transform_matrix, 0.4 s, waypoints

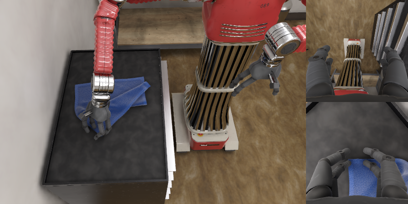R 536 -660 24, 31 -26 -91, -64 -77 0, 31, tips 18 -24 147, 18 24 147, -18 24 147, -18 -24 146. L 468 -57 191, 0 0 -100, 0 -100 0, 126, tips 18 74 147, 18 -74 147, -18 -74 147, -18 74 147. Camera 983 -438 908, -55 1 -84, 3 100 0
right matrix: 0.702 -0.640 0.312 0.536 -0.585 -0.768 -0.260 -0.660 0.407 0.000 -0.914 0.024; gripper: 0.031; thumb: 0.018 -0.024 0.147; index: 0.018 0.024 0.147; middle: -0.018 0.024 0.147; ring: -0.018 -0.024 0.146
left matrix: 1.000 0.000 -0.001 0.468 0.000 -1.000 0.001 -0.057 -0.001 -0.001 -1.000 0.191; gripper: 0.126; thumb: 0.018 0.074 0.147; index: 0.018 -0.074 0.147; middle: -0.018 -0.074 0.147; ring: -0.018 0.074 0.147

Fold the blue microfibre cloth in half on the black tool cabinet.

right matrix: 0.701 -0.640 0.314 0.536 -0.585 -0.768 -0.260 -0.660 0.407 -0.001 -0.913 0.021; gripper: 0.016; thumb: 0.018 -0.016 0.147; index: 0.018 0.015 0.147; middle: -0.018 0.017 0.147; ring: -0.018 -0.018 0.146
left matrix: 1.000 0.000 0.000 0.468 0.000 -1.000 0.001 -0.057 0.000 -0.001 -1.000 0.191
